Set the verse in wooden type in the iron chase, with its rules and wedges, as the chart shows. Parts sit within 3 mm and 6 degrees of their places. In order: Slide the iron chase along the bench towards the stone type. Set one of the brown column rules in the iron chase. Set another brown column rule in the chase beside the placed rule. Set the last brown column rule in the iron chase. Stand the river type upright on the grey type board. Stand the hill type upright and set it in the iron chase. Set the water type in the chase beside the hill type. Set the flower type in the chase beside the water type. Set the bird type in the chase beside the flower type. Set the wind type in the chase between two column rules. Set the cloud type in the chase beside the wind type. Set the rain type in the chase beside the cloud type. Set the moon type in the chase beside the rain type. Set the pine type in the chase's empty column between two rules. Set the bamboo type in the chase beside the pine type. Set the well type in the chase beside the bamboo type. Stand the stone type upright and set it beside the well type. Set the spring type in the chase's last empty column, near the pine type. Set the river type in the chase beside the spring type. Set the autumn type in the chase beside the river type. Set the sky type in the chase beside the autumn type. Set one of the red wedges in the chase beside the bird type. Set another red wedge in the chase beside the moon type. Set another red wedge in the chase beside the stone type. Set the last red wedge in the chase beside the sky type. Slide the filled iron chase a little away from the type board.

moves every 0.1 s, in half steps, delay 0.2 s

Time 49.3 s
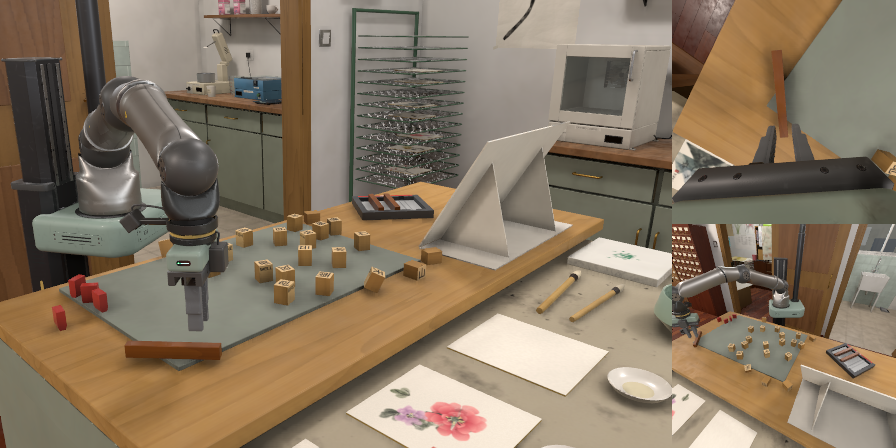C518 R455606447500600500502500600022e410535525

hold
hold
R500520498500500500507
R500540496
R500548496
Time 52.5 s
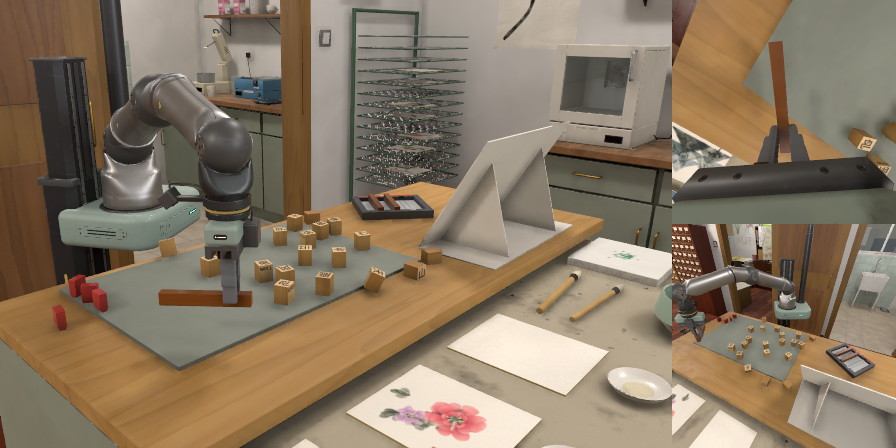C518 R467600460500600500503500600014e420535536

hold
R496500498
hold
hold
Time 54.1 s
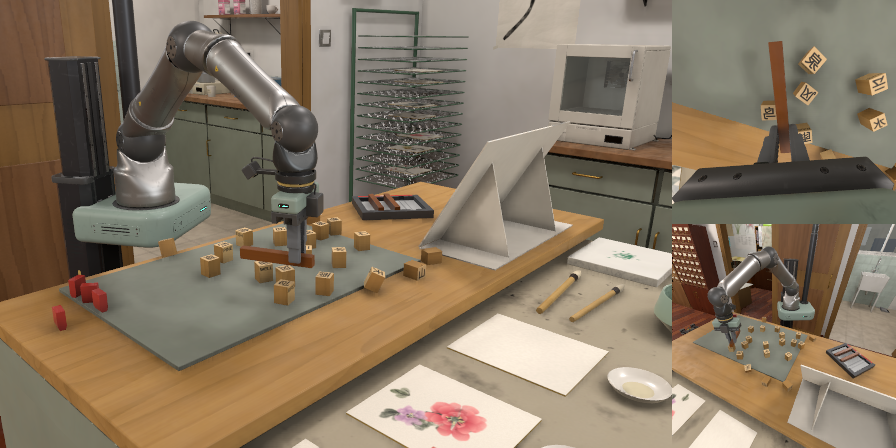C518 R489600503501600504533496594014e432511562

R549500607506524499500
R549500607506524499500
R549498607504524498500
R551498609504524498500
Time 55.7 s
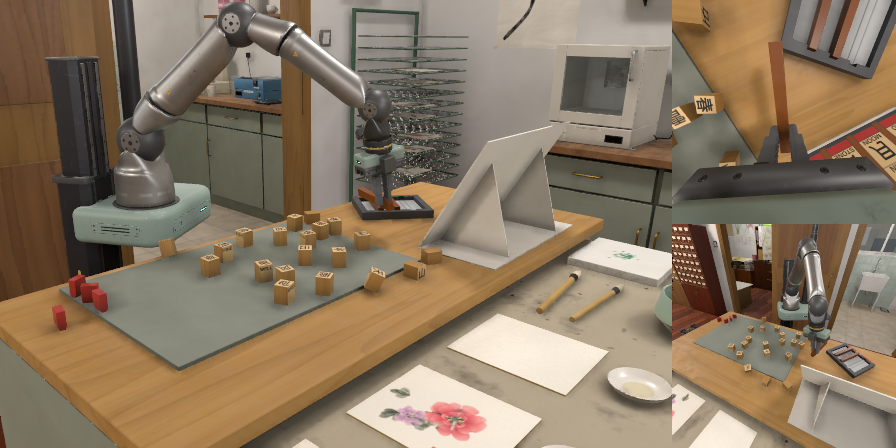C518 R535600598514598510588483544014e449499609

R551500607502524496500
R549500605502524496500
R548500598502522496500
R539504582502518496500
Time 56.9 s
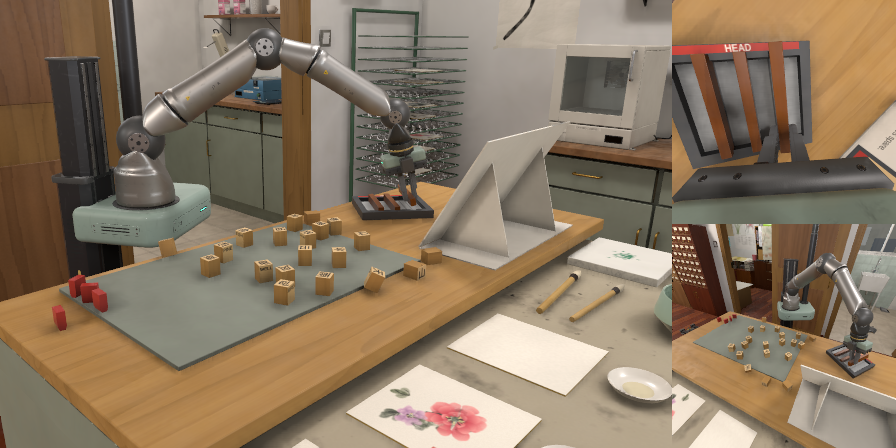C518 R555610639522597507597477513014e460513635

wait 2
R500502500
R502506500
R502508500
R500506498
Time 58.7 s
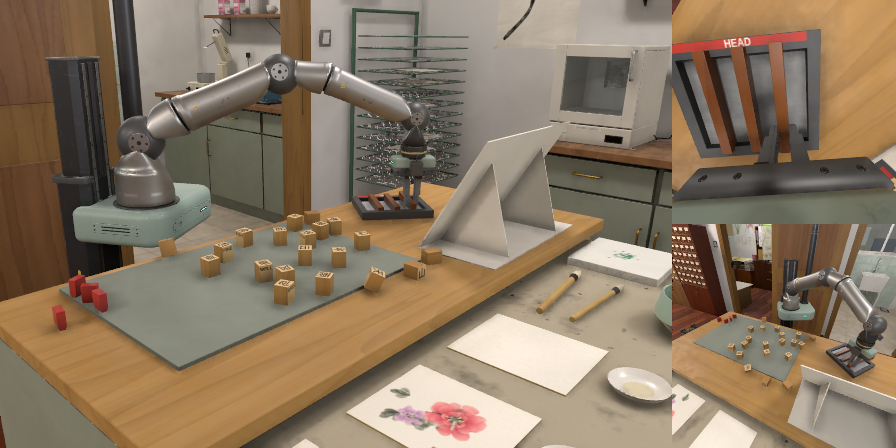C518 R555614639500600500599500514014e469528636

hold
R500500500
hold
R500500500500500500510
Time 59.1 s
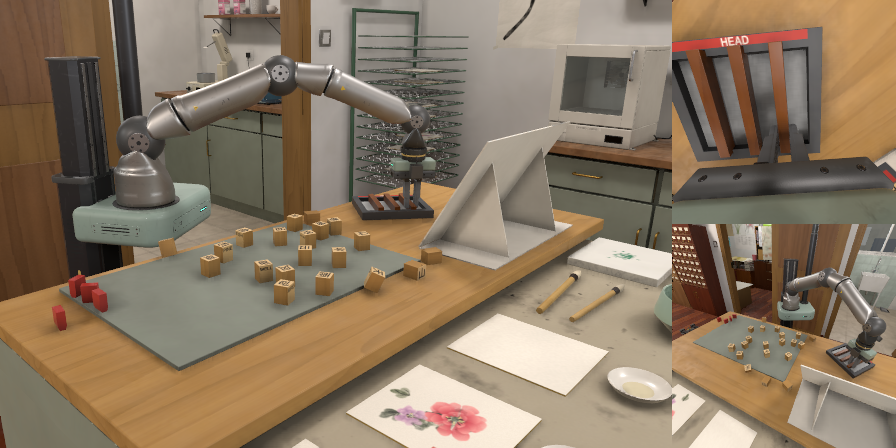C518 R556615639500600500599500514014e469529636

R500500500500500500508
hold
hold
hold
hold
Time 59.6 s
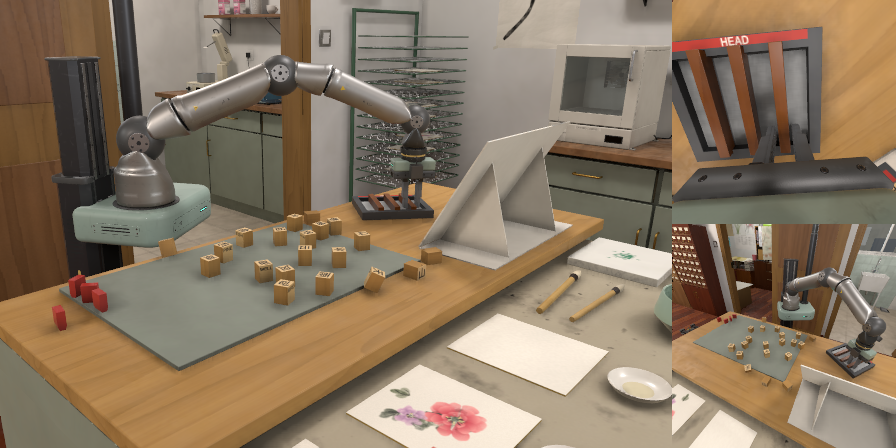C518 R556615639500600500599500514022e469529636

R500482500
R500460500
R497444492500496500500
R492440479498488500500
R480460454496472500500
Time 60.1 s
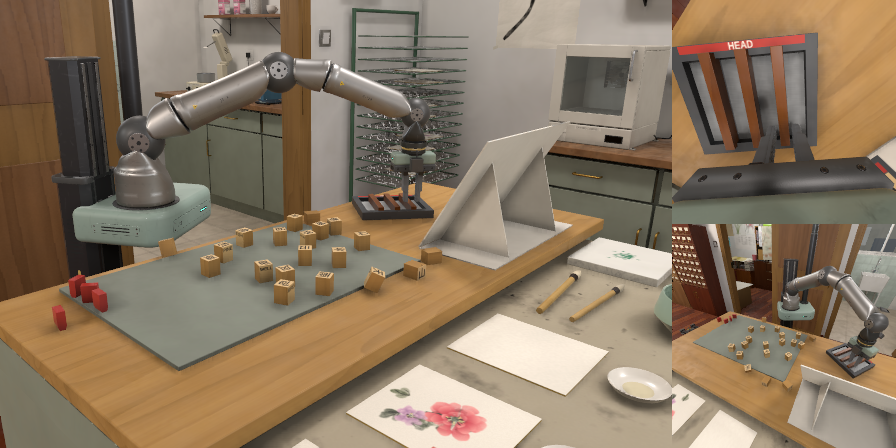C518 R555608638500600500599500515022e468526636

R470484429494456499500
R468498403492442497500
R469500391492434495500
R476500385492432495500
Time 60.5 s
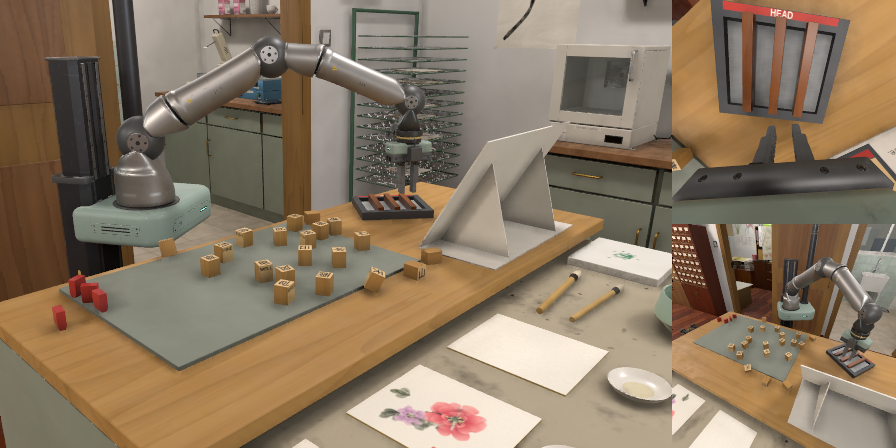C518 R550602626502600497592500540022e464518632

R484500384493432493500
R492500383493430491500
R498498381495430492500
R506500382495430492500
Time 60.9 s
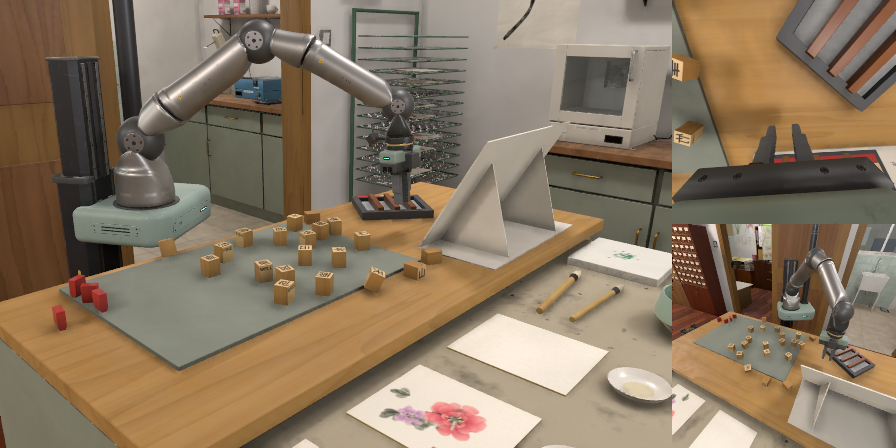C518 R545602601509599494559500581022e458509619

R514500383497430490500
R522498381499432490500
R528500384501434490500
R531502396501438490500
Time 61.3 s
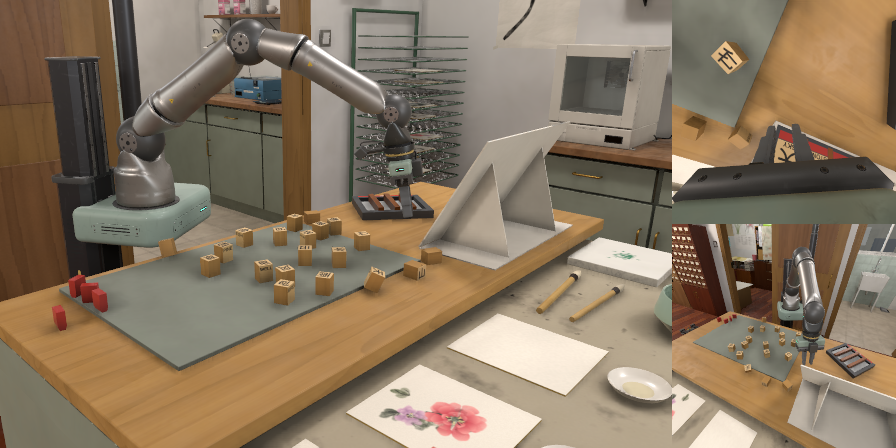C518 R547602574519598498509500600022e455509600

R530504412501448492500
R521512444501466494500
R510518473500484496500
R505512490500494498500
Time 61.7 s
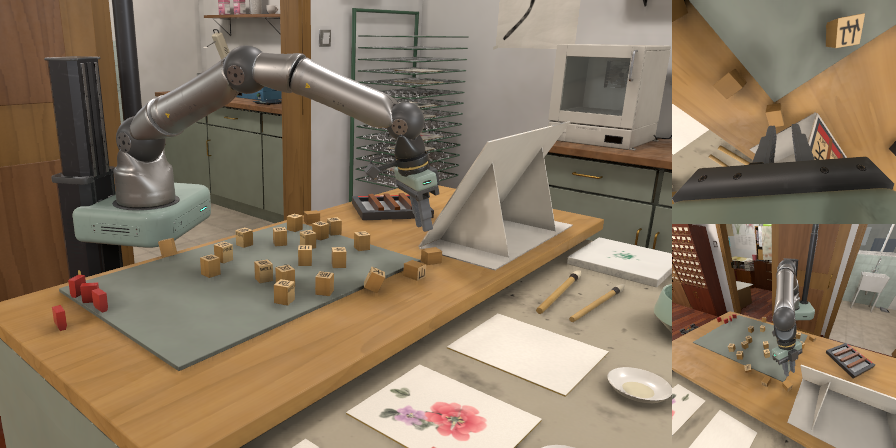C518 R553603552523597508467500595022e456522580

R502506496500498500500
R502502500
hold
hold
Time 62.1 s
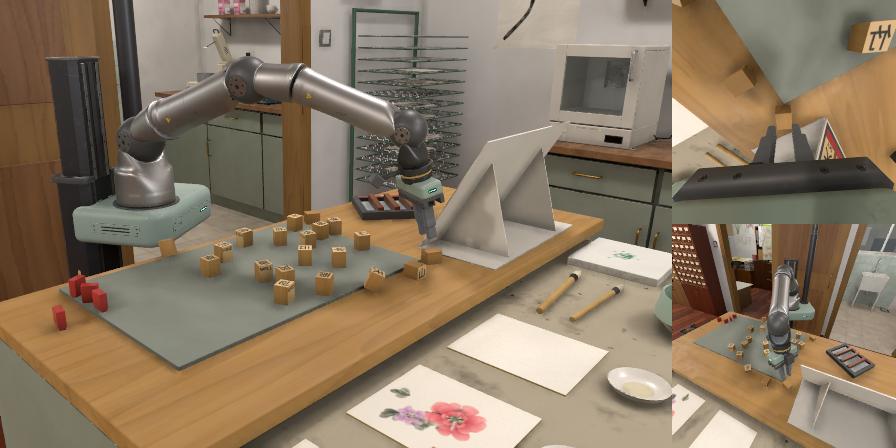C518 R554605550524597510462500593022e458528577

hold
R502510500500500500520
R506522503
R510538505
R512546505
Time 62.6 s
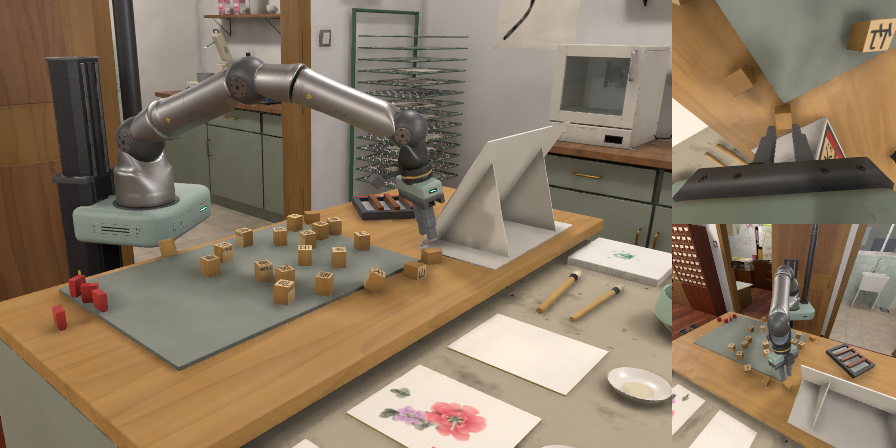C518 R554606550524597510463500593023e458528577

R510540503
R508528503
R504514502
hold
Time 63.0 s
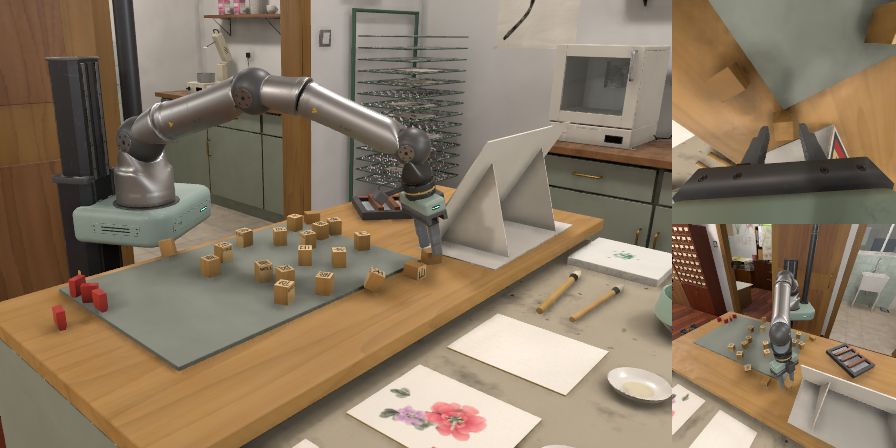C518 R556615551524597510463500593042e461534577

hold
hold
hold
R500500500500500500460
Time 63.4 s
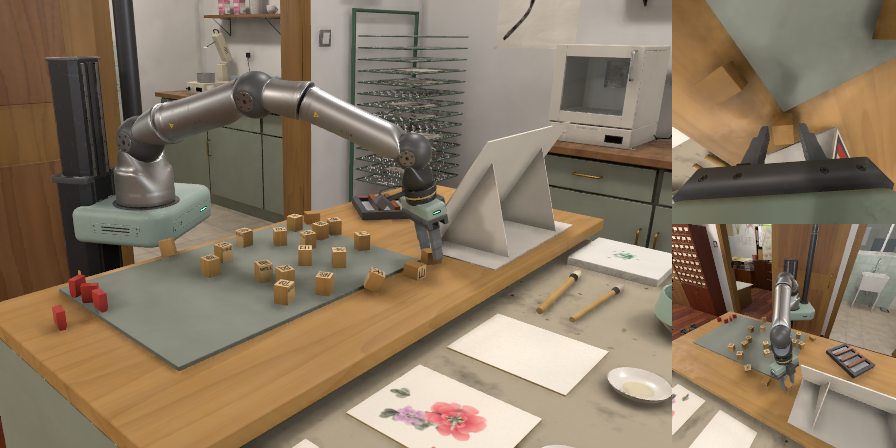C518 R557617551524597510463500593042e461535577

R500500500500500500460
R500500500500500500469
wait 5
R500482500
R500462500
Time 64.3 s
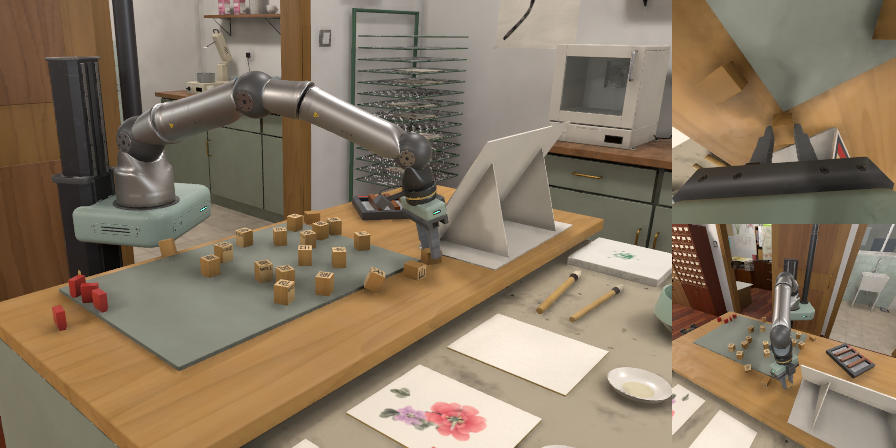C518 R557617552524597510463500593027e461535577

R500440500
R496430500500498500500
R484438503500490500500
R465458505500480500500
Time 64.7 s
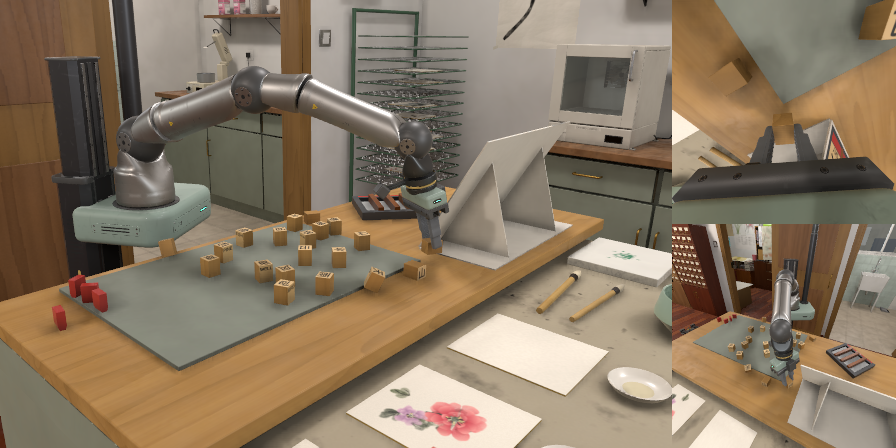C518 R557609551524597510463500593027e460532578

R439480507500464500500
R417494507500450500500
R415502509500448502500
R427508508500454502500
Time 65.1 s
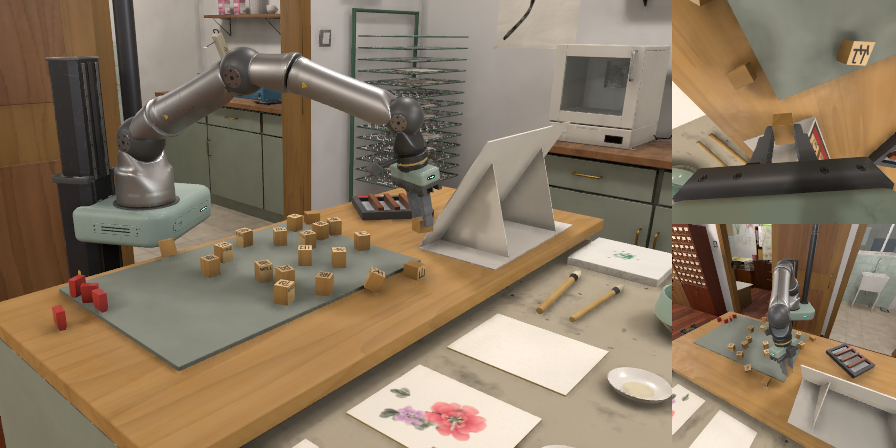C518 R549599553522597513448500585027e453521576

R451524506500470500500
R474540502502484500500
R492552501
R500556500
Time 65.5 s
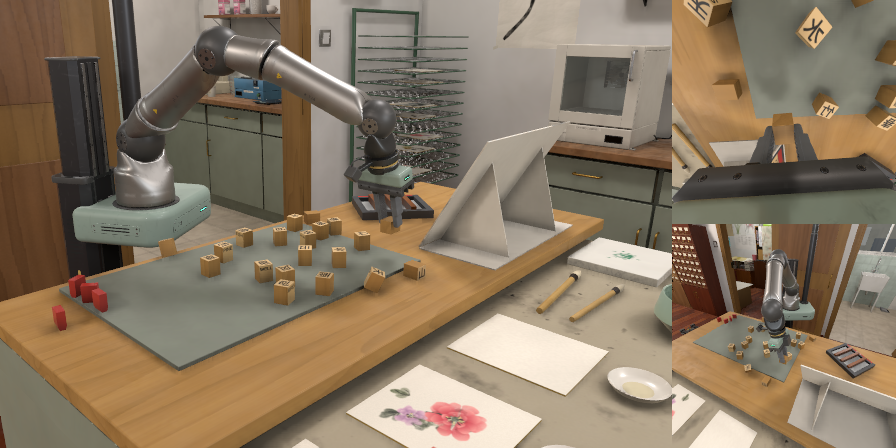C518 R533601554517597519423501564027e443513572

R500544500
R500528500
R500514500
R500506500
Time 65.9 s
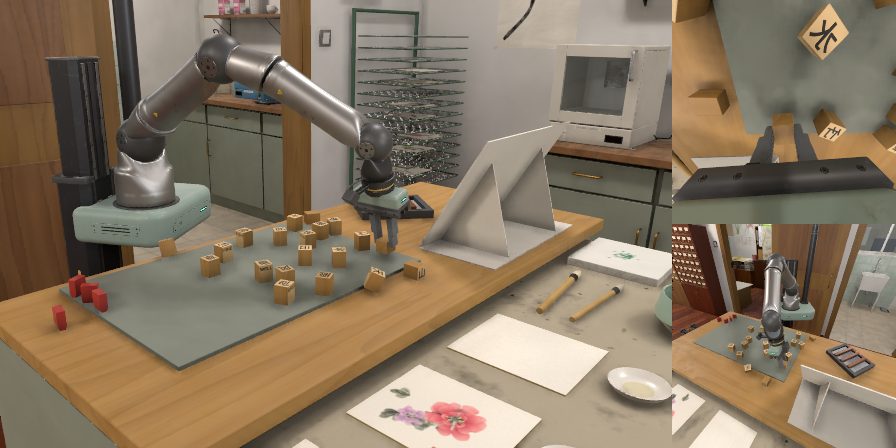C518 R532612555516597521421500562027e445517569

hold
hold
R500502500
hold
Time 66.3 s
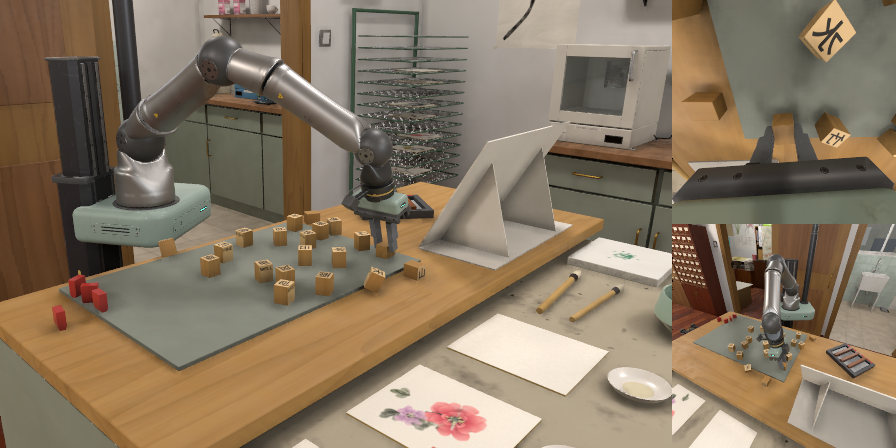C518 R532614555516597521421500562027e446518569

R500500500
hold
R500500500500500500510
hold
hold
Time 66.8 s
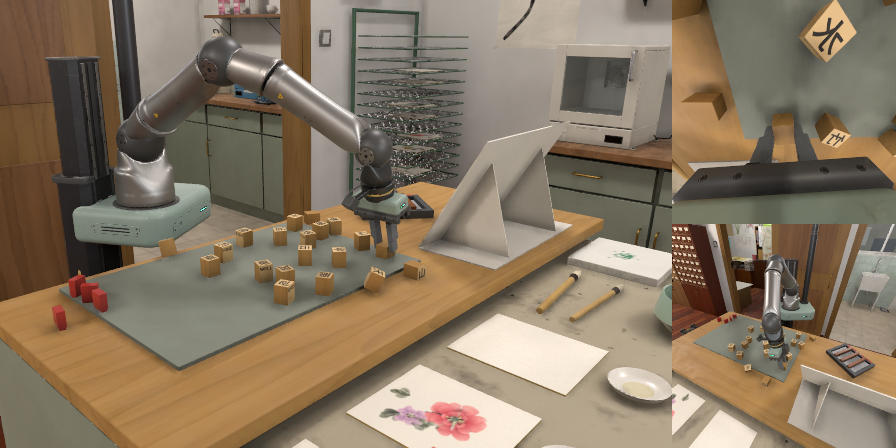C518 R532614555516597521421500562027e446518569

hold
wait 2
R500480500
R500460500
R500446500500504500500
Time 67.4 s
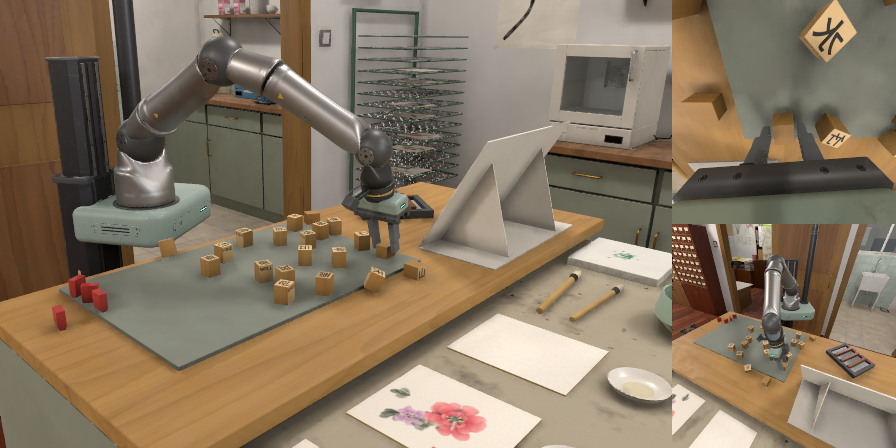C518 R532614555516597521421500562037e446518569

R502444500500512500500
R504462502502526498500
R506486505504540496500
R510498505505554494500
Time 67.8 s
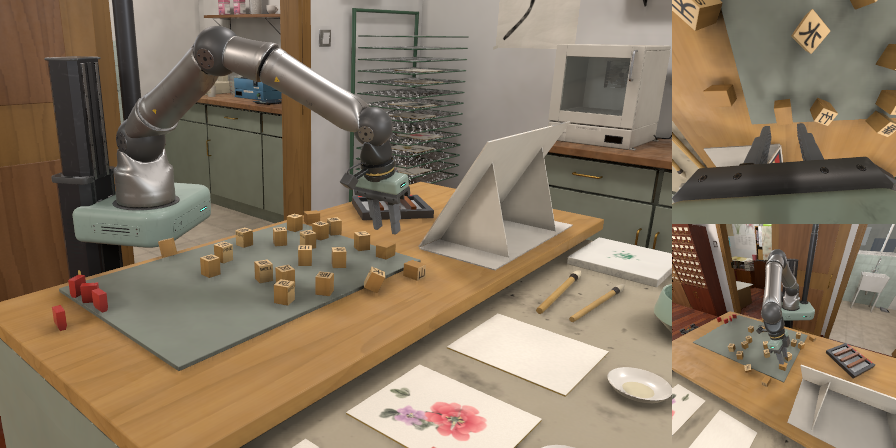C518 R532603555518596519426500567037e443513571

R512498505505564494500
R510498505503570492500
R510500503503570492500
R510498503501568492500
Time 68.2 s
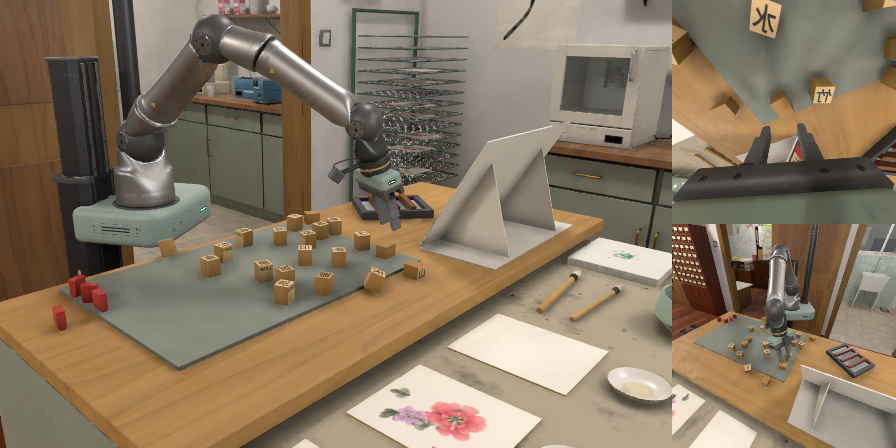C518 R534602556529595512462500592037e441507576

R508500501501568492500
R508498503499570492500
R506500501499570492500
R506500503497570492500
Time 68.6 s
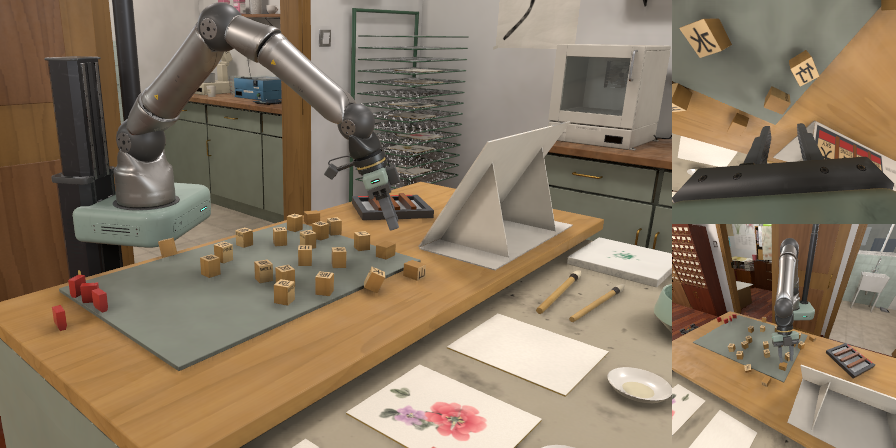C518 R536602556537593495514500599037e442501587

R504500500497570494500
R504500502494570495500
R502500500494570495500
R502498502492570495500
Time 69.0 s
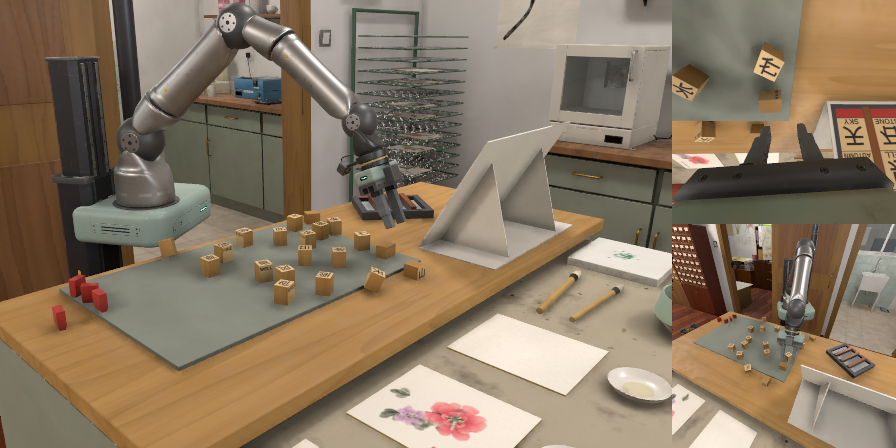C518 R537602556533590473563500577037e449500606

R500500502492570495500
R500500504492570495500
R498500502490570497500
R498500504490570499500
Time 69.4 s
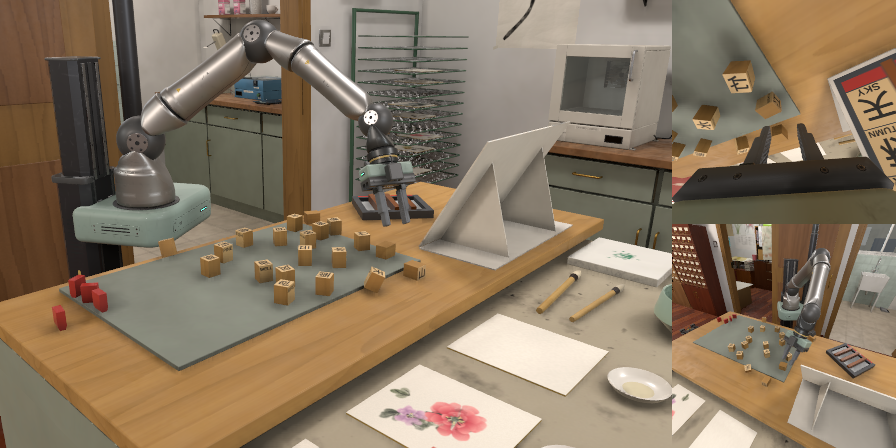C518 R538601557517588455594500534037e458509626

R497500506492570501500
R495500506492570501500
R495502508492568501500
R495502508494560503500
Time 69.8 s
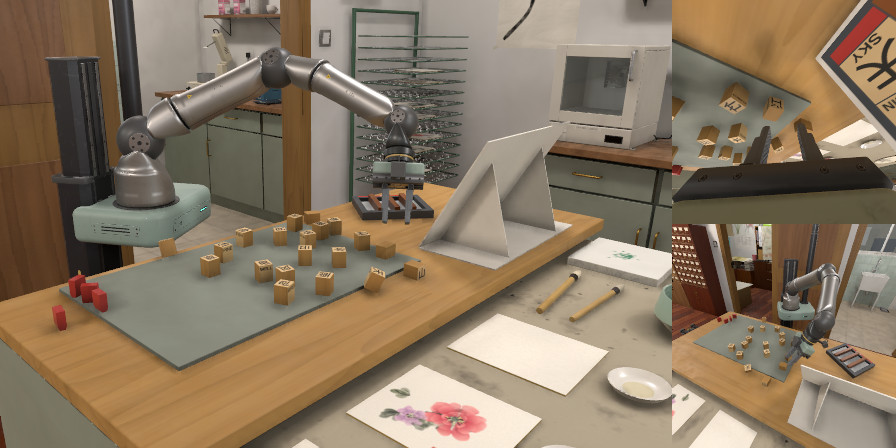C518 R537601558489584447598500481037e467524634

R495506508496550504500
R498514504498532502500
R500520502498514502500
R498514502500506500500
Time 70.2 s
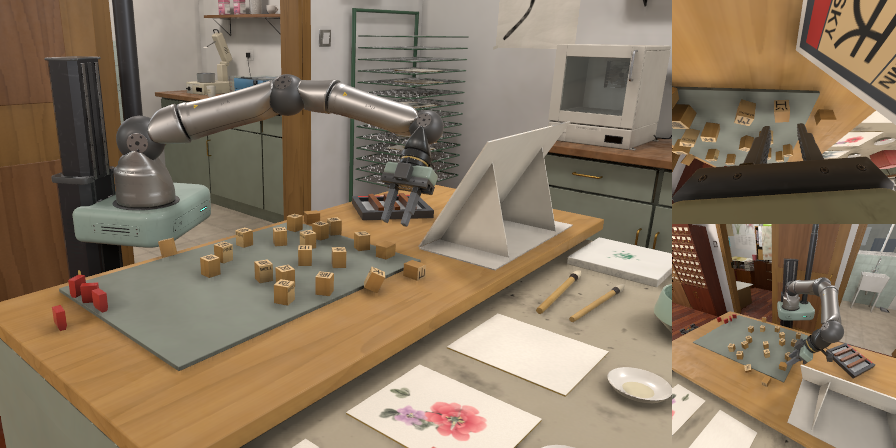C518 R536602560465581453580500441037e475542625

hold
R500500500500500500500
hold
hold
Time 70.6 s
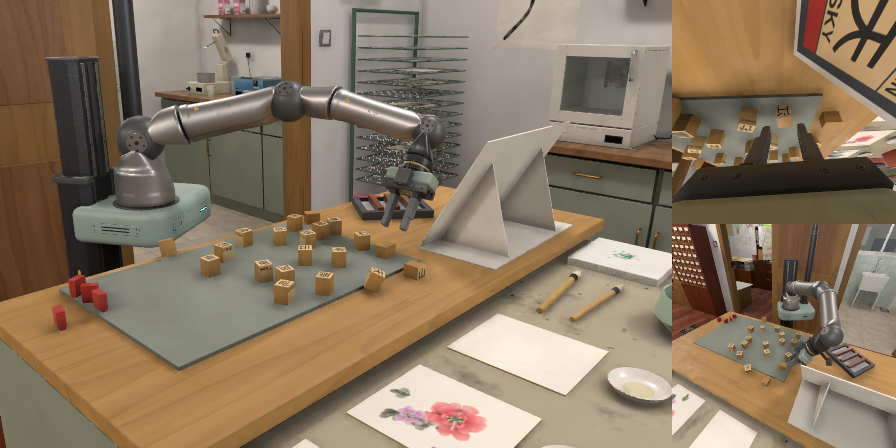C518 R536604560464581454579500438037e475544624

hold
hold
R496510496500500500505
R491522489
R486538481
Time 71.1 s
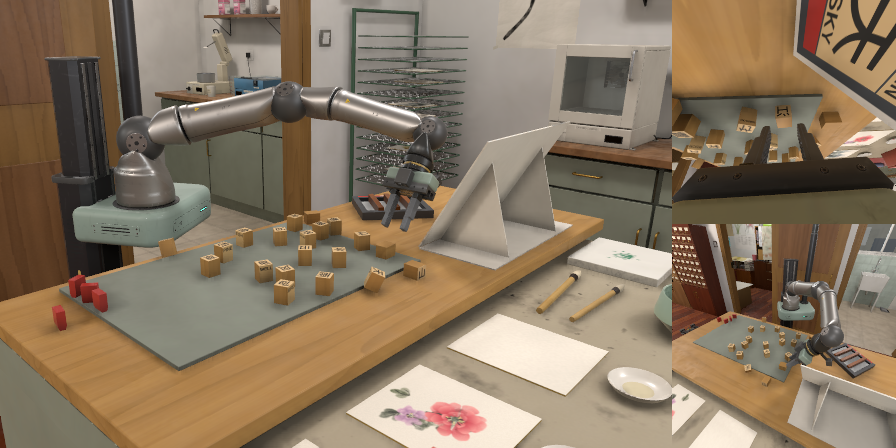C518 R536604560464581453579500438037e476544624

R482546474
R484538479
R489524485
R495512494500498500500
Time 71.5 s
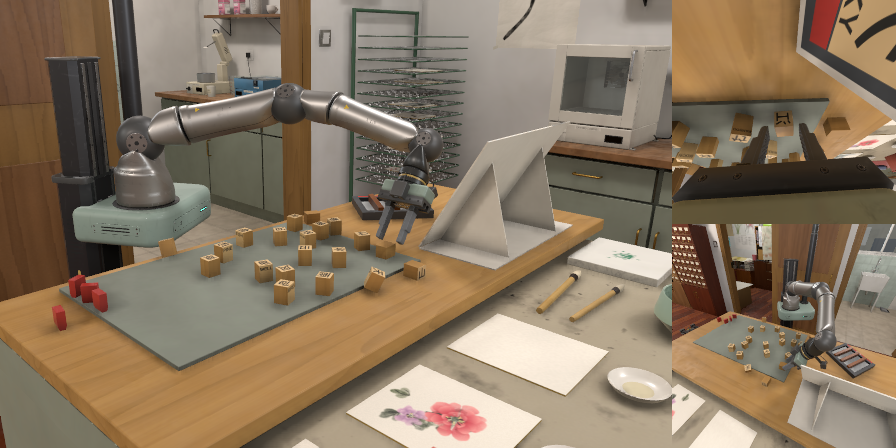C518 R533612556464581454579500438042e476545624

hold
hold
hold
R500500500500500500460
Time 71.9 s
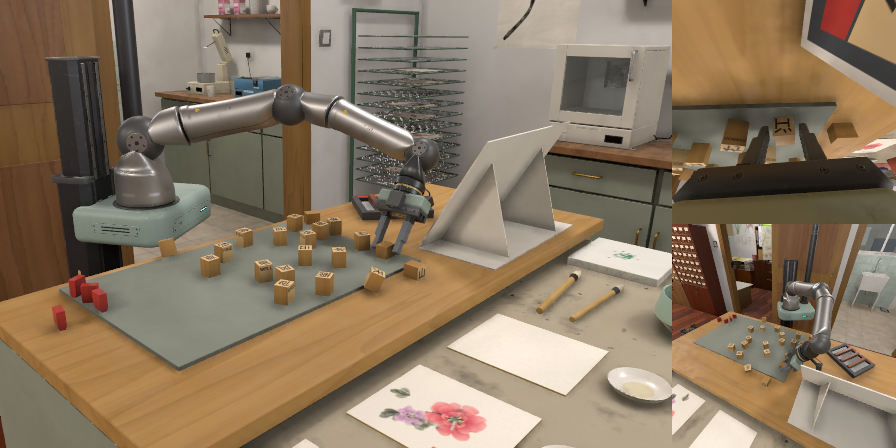C518 R532615554464581453579500439042e476546624

R500500500500500500460
R500500500500500500466
hold
hold
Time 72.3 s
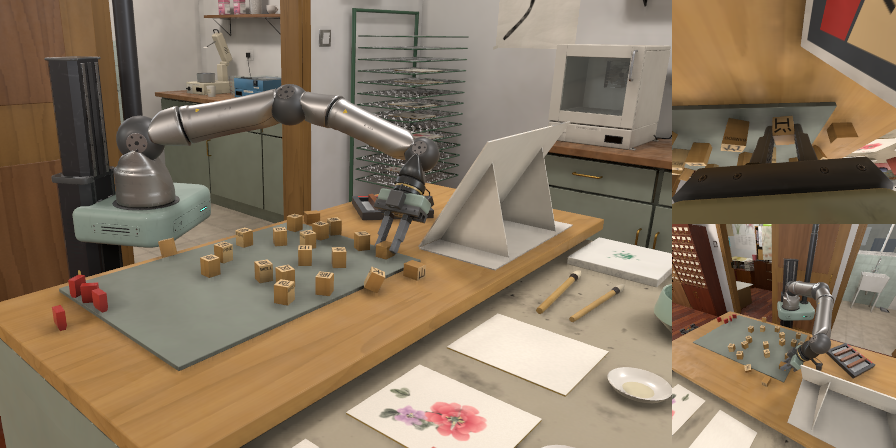C518 R532615554464581453579500439027e476546624

hold
R500482500
R500460500
R500438500
R500430498502500498500
R498450498511498493500
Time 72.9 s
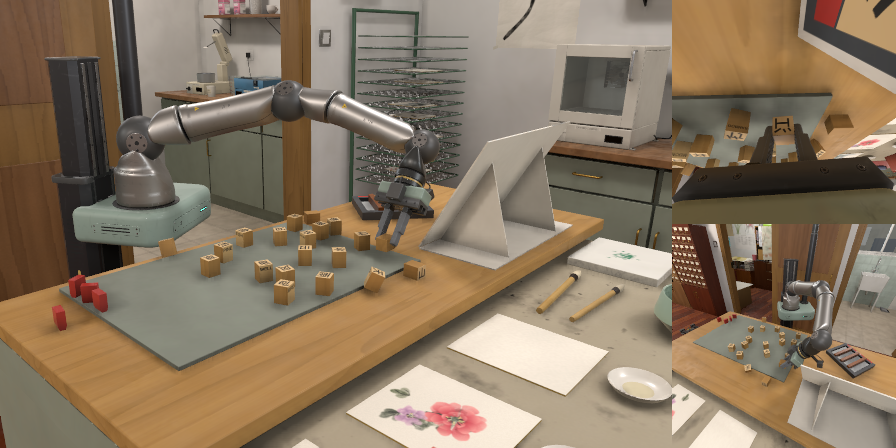C518 R532609554464581453579500439027e475544624

R496476496521496486500
R497494492532494479500
R495502492538492473500
R495504492543492470500
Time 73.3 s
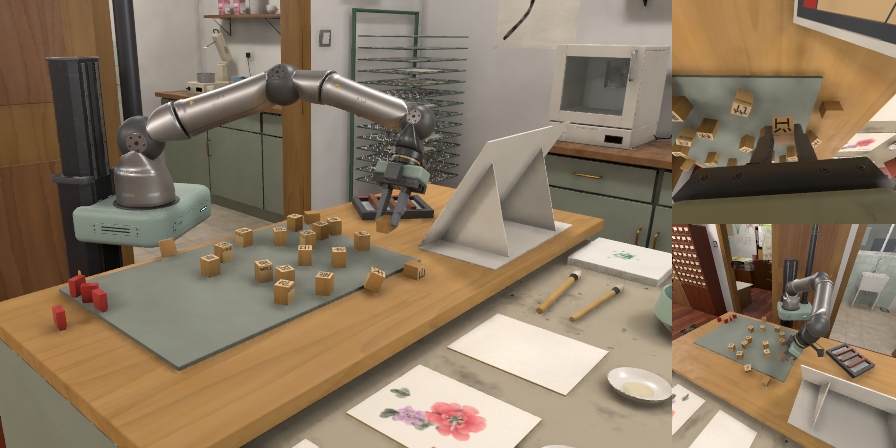C518 R531600553472588462581500441027e472534623

R497502494547492470500
R495502494547492472500
R495500494547492472500
R495498494549490472500
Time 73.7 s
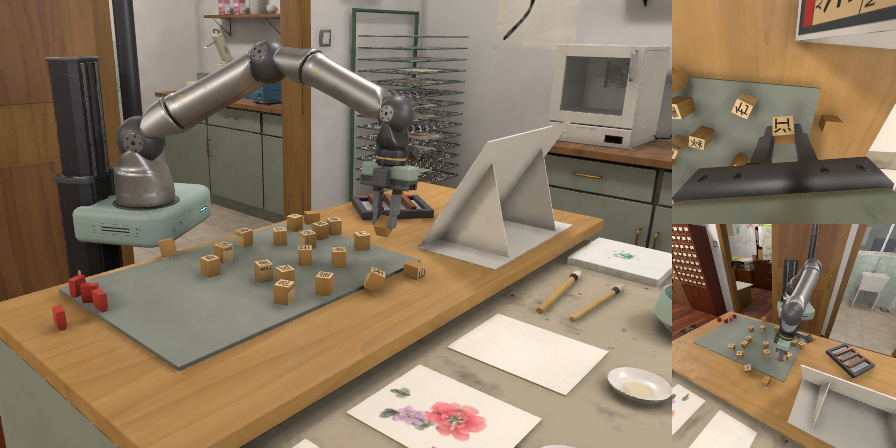C518 R530601551495600493584500446027e465520612

R493496491548490474500
R493496493548492474500
R493494493548492474500e481520420
R491494491550490476500
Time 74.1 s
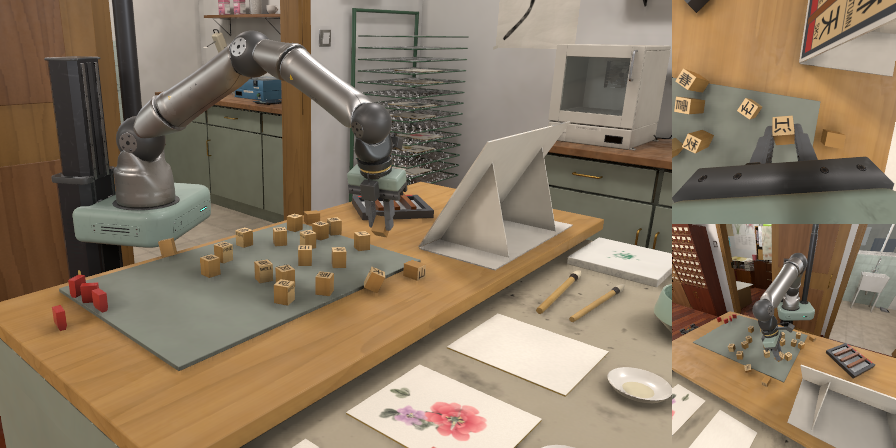C518 R529600550515595529588500452027e458515594

R489494493550490478500
R489494491546492480500
R491498491540494483500
R494520495527496490500
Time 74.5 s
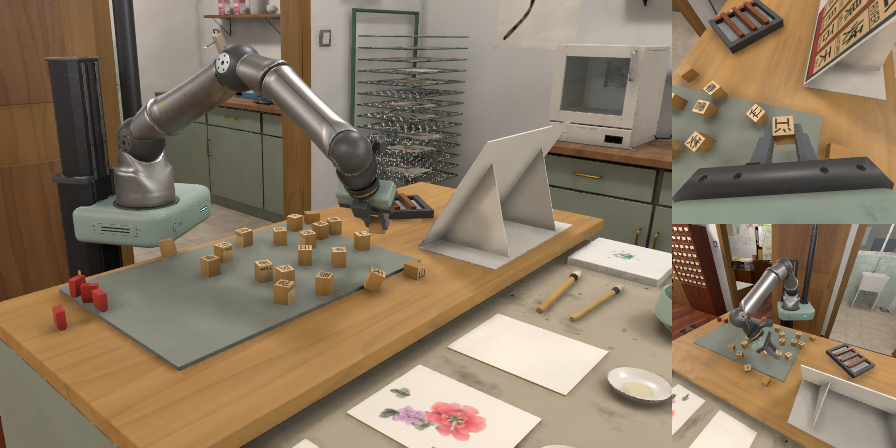C518 R526599548528573562591500459027e453521576

R496540498514498495500
R500554500506498497500
R500558500
R500548500
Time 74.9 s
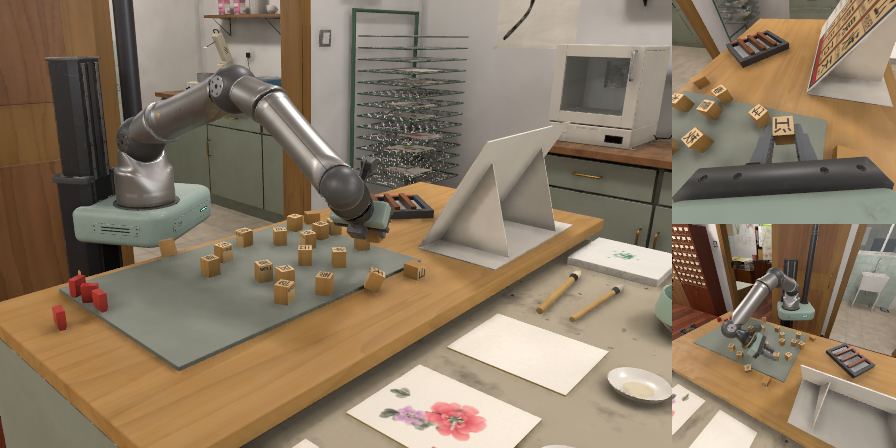C518 R525604547531559574592500461027e452532566

R500530500
R500516500
R500508500
hold
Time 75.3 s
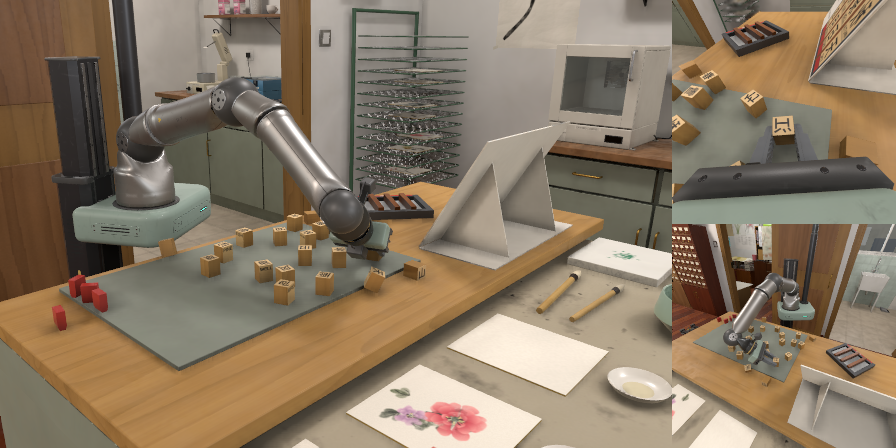C518 R525614547531559575592500462027e453538564

hold
hold
R500500500500500500510
hold
hold
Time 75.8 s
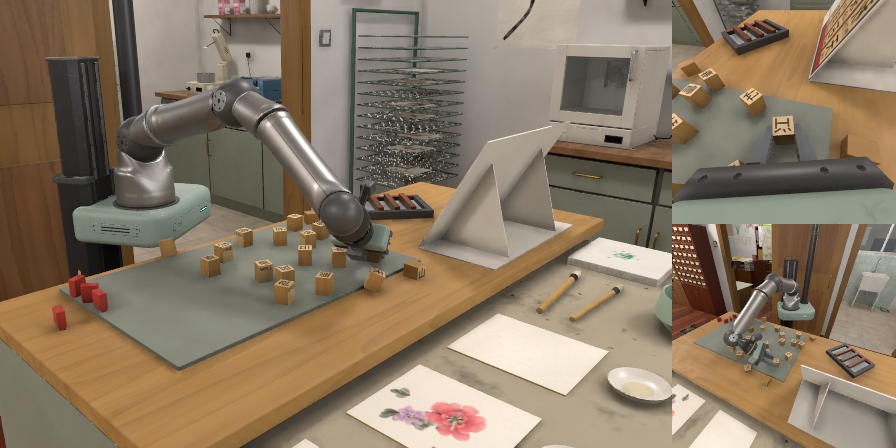C518 R525614547531559575592500462027e453538564

hold
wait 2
R500482500
R500462500
R500442500498498502500
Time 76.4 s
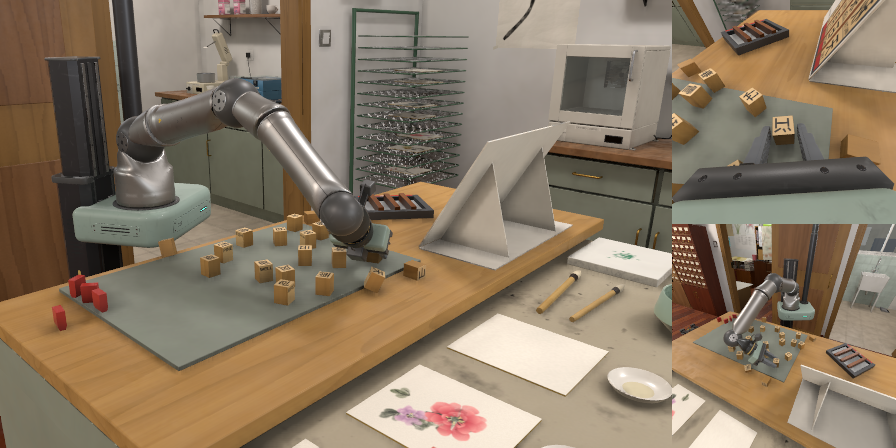C518 R525614547531559575592500462037e453538563

R500436500496496502500
R504452496488488503500
R507478493479478506500
R511498491471470510500
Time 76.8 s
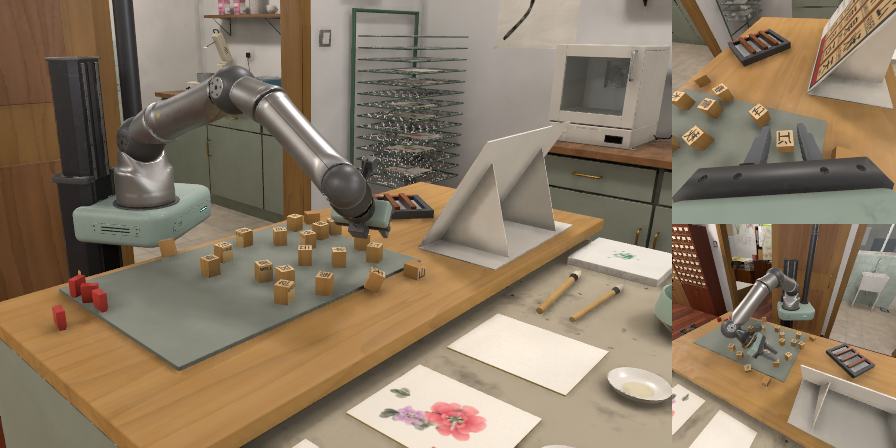C518 R525601547529561574593499464037e452532565

R511504487463462507500
R513508485459458505500
R515508483460460503500
R518506481458460498500
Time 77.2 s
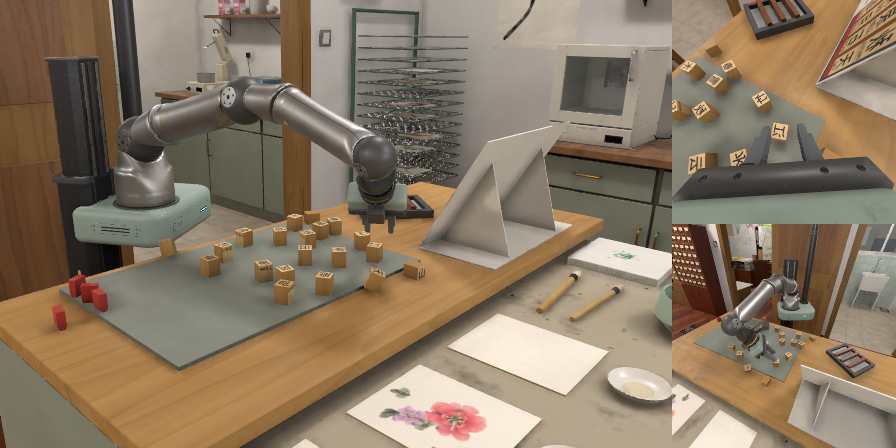C518 R528600545507579561599499489037e457538568

R520506480458458494500
R520504480458458492500
R522502480459458488500
R524500482461458485500
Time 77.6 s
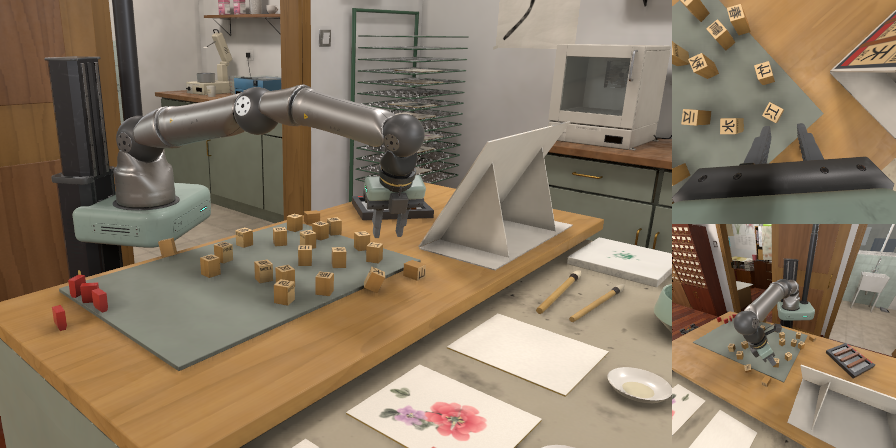C518 R532602540493594533598499521037e462544574

R526502480463458483500e504446565
R526500480464460479500
R527498484466460477500
R525500486470464477500
